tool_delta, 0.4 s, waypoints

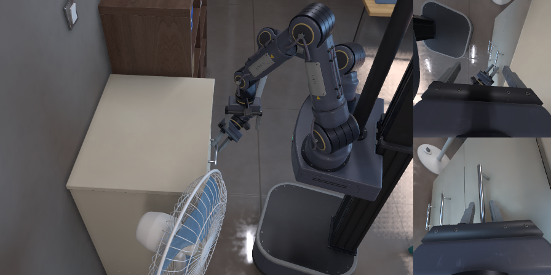R 49 1238 1120, -64 46 -62, -60 -80 4, 34. L 135 976 989, 0 100 0, -100 0 6, 99. Base. Camera 1323, 0 73 69, 100 0 0

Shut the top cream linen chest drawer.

R500497417501499501500 L500500500 B500500500
